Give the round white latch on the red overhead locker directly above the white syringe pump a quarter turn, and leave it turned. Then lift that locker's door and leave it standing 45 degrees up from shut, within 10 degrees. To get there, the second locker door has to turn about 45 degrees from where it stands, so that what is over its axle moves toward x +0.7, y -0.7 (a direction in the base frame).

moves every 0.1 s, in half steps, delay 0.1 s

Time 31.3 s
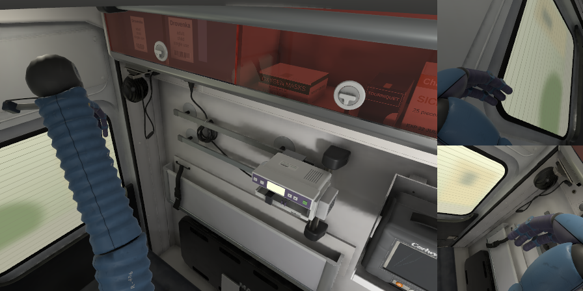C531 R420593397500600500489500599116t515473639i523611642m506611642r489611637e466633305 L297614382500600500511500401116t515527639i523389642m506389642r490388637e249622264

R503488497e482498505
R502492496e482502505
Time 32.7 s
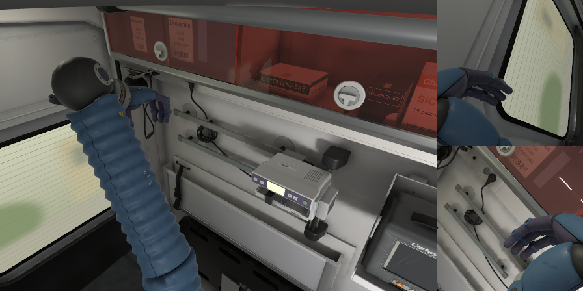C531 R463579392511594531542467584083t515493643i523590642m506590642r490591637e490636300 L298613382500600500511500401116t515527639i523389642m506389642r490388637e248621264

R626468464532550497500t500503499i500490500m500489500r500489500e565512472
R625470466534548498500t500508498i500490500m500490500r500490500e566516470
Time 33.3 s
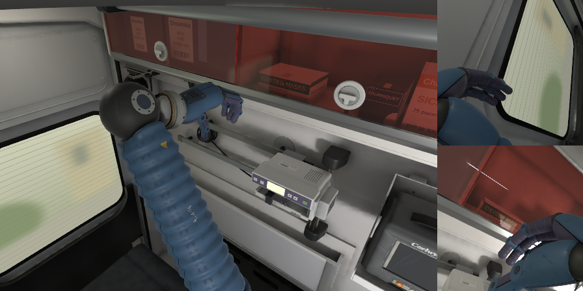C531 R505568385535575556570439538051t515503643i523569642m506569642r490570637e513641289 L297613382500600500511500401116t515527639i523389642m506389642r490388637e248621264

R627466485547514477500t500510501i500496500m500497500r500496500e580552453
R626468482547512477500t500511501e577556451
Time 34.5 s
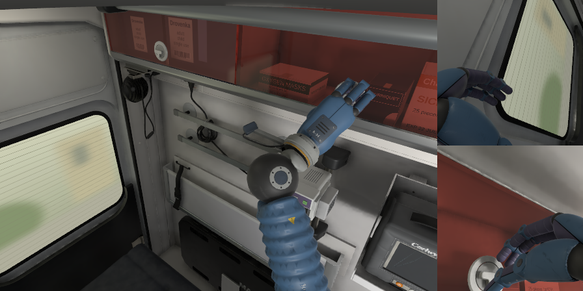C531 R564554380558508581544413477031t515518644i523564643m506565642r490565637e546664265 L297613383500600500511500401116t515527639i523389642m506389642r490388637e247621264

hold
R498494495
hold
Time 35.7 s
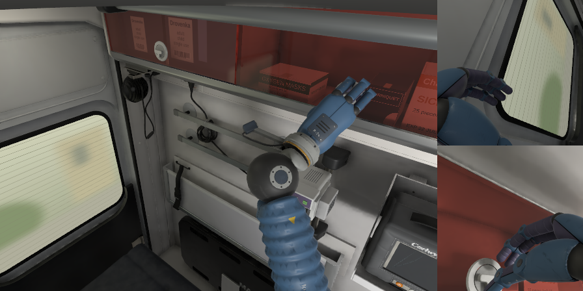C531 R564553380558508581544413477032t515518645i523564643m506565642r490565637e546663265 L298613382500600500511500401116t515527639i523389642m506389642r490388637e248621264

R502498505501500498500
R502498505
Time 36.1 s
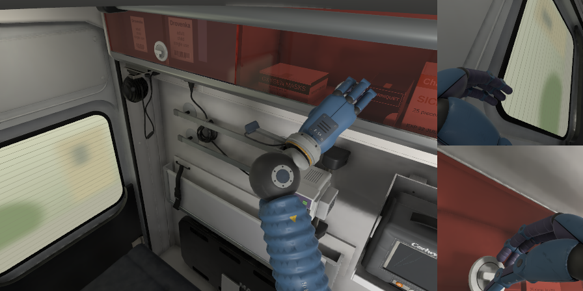C531 R565554382558507581543413477032t515518645i523564643m506565642r490565637e546664266 L298613383500600500511500401116t515527639i523389642m506389642r490388637e248621264

R502498505
R505496504
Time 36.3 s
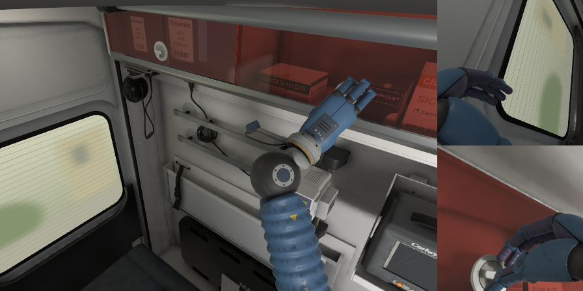C531 R566554383558507581543413477032t515518645i523564643m506565642r490565637e546664266 L298613383500600500511500401116t515527639i523389642m506389642r490388637e248621264

R505496504
R502494505e496492505
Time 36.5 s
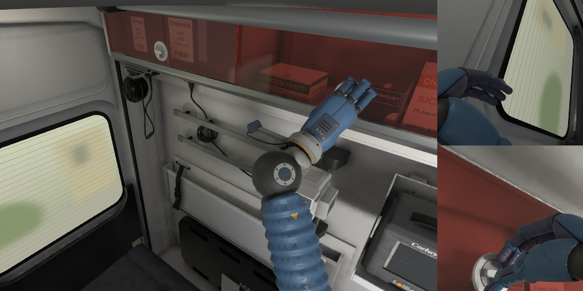C531 R567554384558507581543413477032t515518645i523564643m506565642r490565637e545664266 L298613383500600500511500401116t515527639i523389642m506389642r490388637e248621264

R502494505e494496504
R505494504e492500507
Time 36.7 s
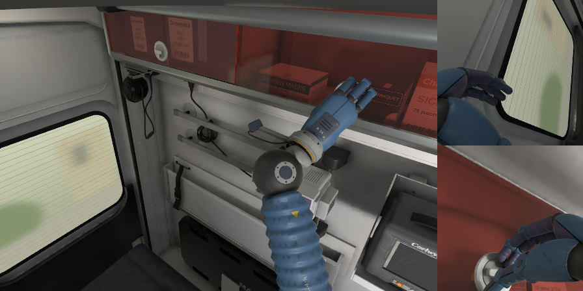C531 R567554385558507581543413477032t515518645i523564643m506565642r490565637e545663266 L298613383500600500511500401116t515527639i523389642m506389642r490388637e248621264

R505496504e493500510
R504492506
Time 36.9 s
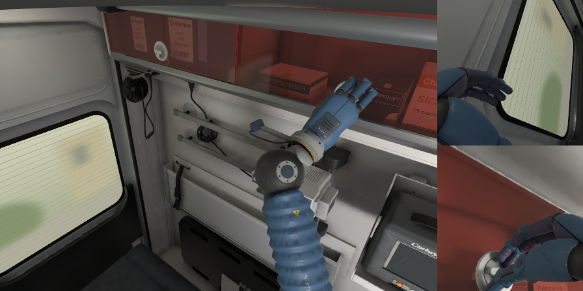C531 R568554385558507581543413477031t515518645i523564642m506565642r490565637e545663267 L297613382500600500511500401116t515527639i523389642m506389642r490388637e248622264

R495496496i501502500 L497500497
Ri501504501
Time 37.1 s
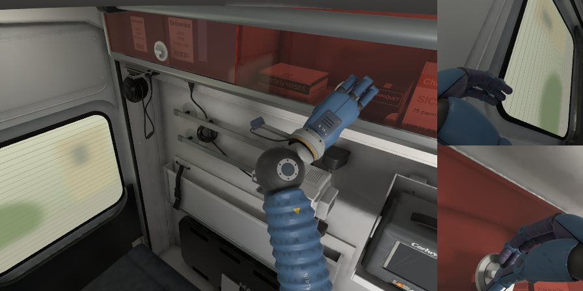C531 R568553386559507581543413476030t515518645i522561641m506564642r490565637e544662267 L298613382500600500511500401116t515527639i523389642m506389642r490388637e248621264

R497498497
hold
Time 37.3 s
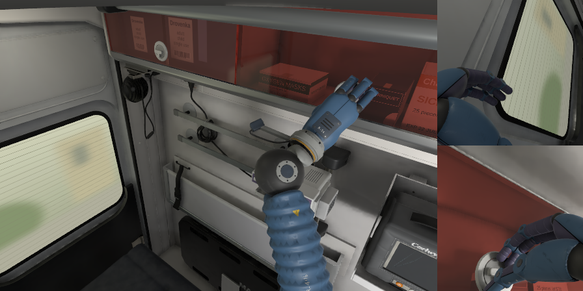C531 R568554385558507581543413477031t515518645i523564642m506564642r490565637e545663267 L297614382500600500511500401116t515527639i523389642m506389642r490388637e247621264

hold
hold
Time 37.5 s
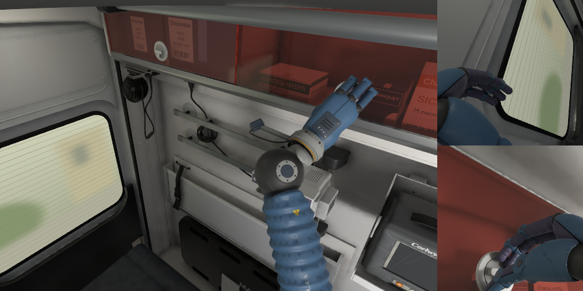C531 R568554385558507581543413477031t515518645i523564642m506564642r490565637e545663267 L298614382500600500511500401116t515527639i523389642m506389642r490388637e247621264

R497492497t500503500i500497500m500497500r500497500 L497496497
R496490494t500505500i500495500m500495500r500495500
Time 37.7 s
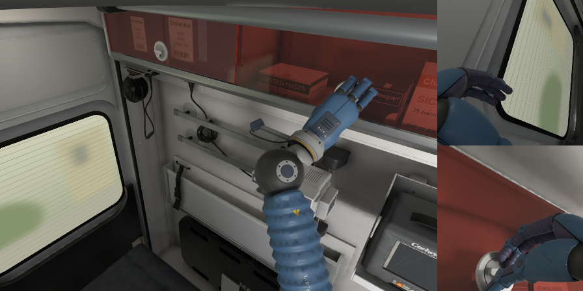C531 R568554385558507581543413477031t515518645i523564642m506564642r490565637e545663267 L297614382500600500511500401116t515527639i523389642m506389642r490388637e247621264

R498492495497500501500
R501494494499500502500t500509500i499496499m500498499
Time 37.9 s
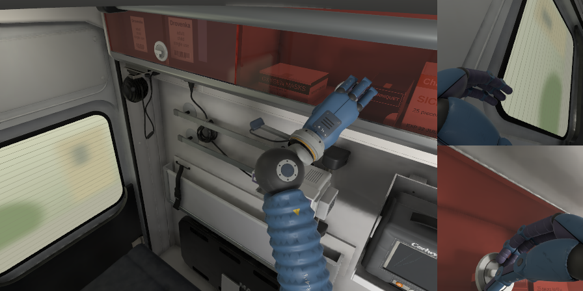C531 R568554385558507581543413477024t515522645i523561642m506561642r490561637e545663267 L298614383500600500511500401116t515527639i523389642m506389642r490388637e247621264

R506498501503500503500t500514500i499494498m500497499r500495500
R510502507506500507500t500513500
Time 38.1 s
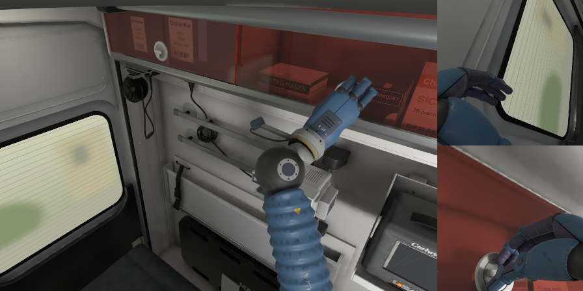C531 R568554385558508581544413477021t515523644i522558641m506560642r490560637e545662267 L297614383500600500511500401116t515527639i523389642m506389642r490388637e247621264

R514504508511502516500t501520499i499493497m500495498
R518508513515502524500t502531497i499490496m500492497
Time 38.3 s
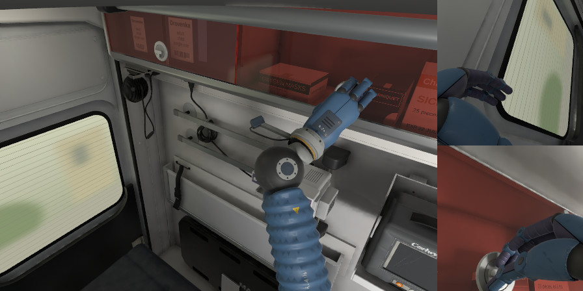C531 R568554386558508581547415475019t514524644i522554640m506561641r490556637e544663268 L297613382500600500511500401116t515527639i523389642m506389642r490388637e247621264

R518508513520502529500t503536496i499490496m499490497
R520508513524500530500t504540495i499490496m499488497
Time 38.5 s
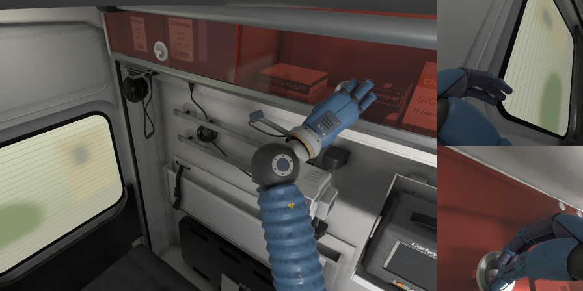C531 R568554386558508581554421470016t513526644i522551639m507563641r490556637e542663270 L297613382500600500511500401116t515527639i523389642m506389642r490388637e248621264

R523508512525500533500t505541494i498490495m499486496
R524508511524500535500e473488527
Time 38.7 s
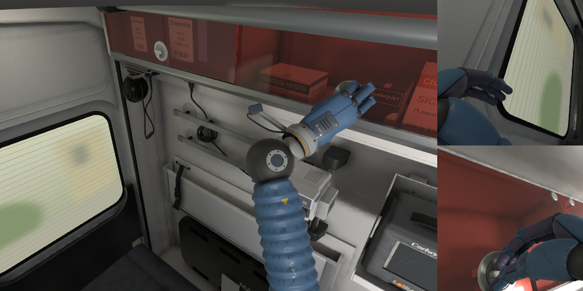C531 R568554386557506582561430463014t510527644i522549638m507564641r490556637e540663273 L296614382500600500511500401116t515527639i523389642m506389642r490388637e248621265

R526508510525502533500t508540493e473486527
R526510510525500533500e468494532
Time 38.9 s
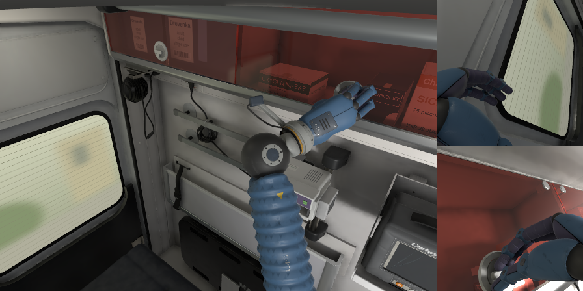C531 R568553386556506583569441457014t507528644i521549638m508565641r490556637e537662275 L296614382500600500511500401116t515527639i523389642m506389642r490388637e248621265

R526512510524500535500e466494533
R526512510524500535500
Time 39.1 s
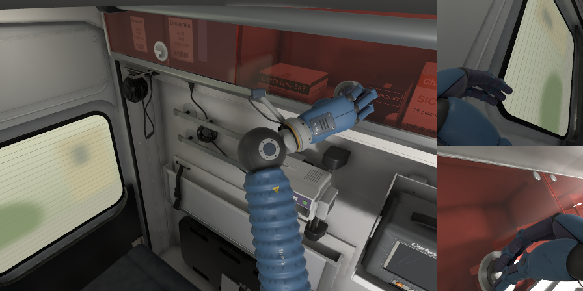C531 R568553386556504583574452453014t507528644i521548638m509565641r490556637e535661278 L296614382500600500511500401116t515527639i523389642m506389642r490388637e248621265

R526512510524500535500
R526512510524500535500
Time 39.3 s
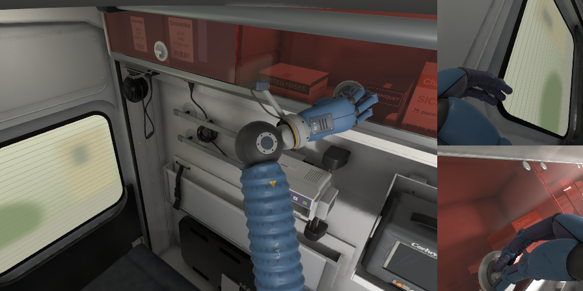C531 R568553386555503583579465449014t507528644i521548638m509565641r490556637e532660281 L296614382500600500511500401116t515527639i523389642m506389642r490388637e249621265

R526514510524500535500
R526514510524500535500t510539495
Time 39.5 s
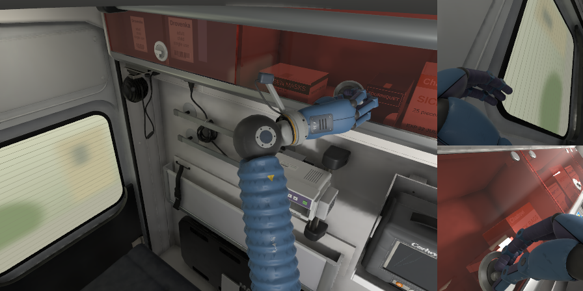C531 R568553386555502583582478447014t507528643i521548638m509565641r490556637e529658283 L296613382500600500511500401116t515527639i523389642m506389642r490388637e249621265

R526516510524500535500
R525516509524500535500
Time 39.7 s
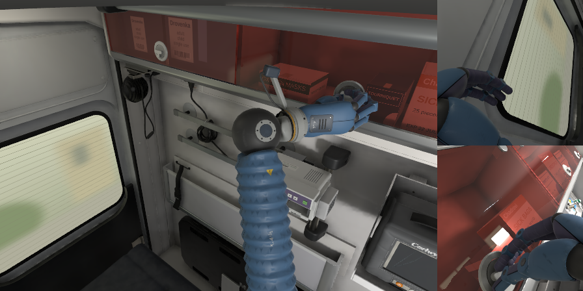C531 R568553386555501584583492445014t506528644i521548638m509565641r490556637e526657286 L296614382500600500511500401116t515527639i523389642m506389642r490388637e249621265

R525516509524500535500e469484521
R524518511526500536500e472480518
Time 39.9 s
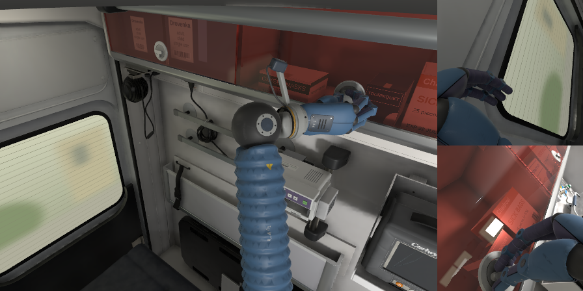C531 R568552386555500584584506445014t506528644i521548637m509565641r490556637e523656288 L296614382500600500511500401116t515527639i523389642m506389642r490388637e249621265

R524518511526500536500
R524518511524500535500
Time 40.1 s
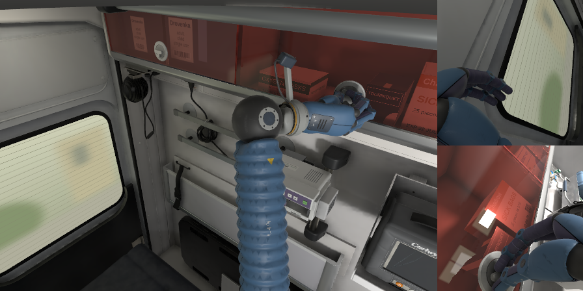C531 R569552386555498584582520447014t506527644i521548637m509564641r490556637e520653289 L297613382500600500511500401116t515527639i523389642m506389642r490388637e249621265

R523518512524500535500
R521518512524502535500
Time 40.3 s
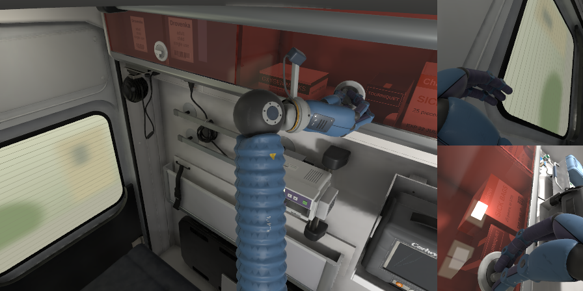C531 R569552385555497584579534449014t506526644i521547637m509563641r490556637e518652290 L296613382500600500511500401116t515527639i523389642m506389642r490388637e249621265

R520520513524502535500
R518520513524500535500
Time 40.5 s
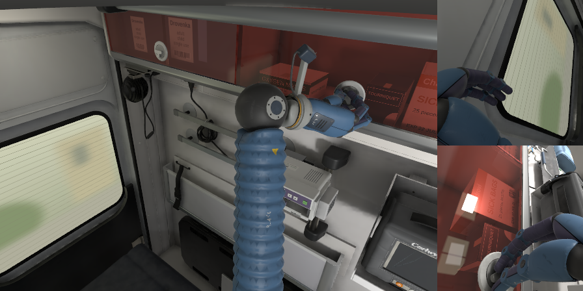C531 R569552385556496583575547452014t506526644i521546637m509563641r490556637e515650292 L297613382500600500511500401116t515527639i523389642m506389642r490388637e249621265

R518520513524500535500
R518520514524502535500
